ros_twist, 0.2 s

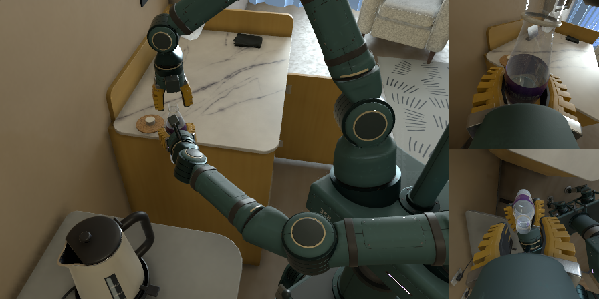R 360 -540 257, 0 0 -100, -94 34 0, 48. L 359 -545 150, -29 -93 -25, -95 30 0, 51. Camera 690 186 849, -40 -59 -70, -83 56 0

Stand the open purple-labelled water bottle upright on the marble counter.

right_twist: {linear: {x: -0.002, y: 0.003, z: -0.041}, angular: {x: 0.00, y: 0.00, z: 0.00}}
right_gripper: {position: 0.047}
left_twist: {linear: {x: 0.000, y: 0.000, z: 0.000}, angular: {x: 0.00, y: 0.00, z: 0.00}}
left_gripper: {position: 0.042}
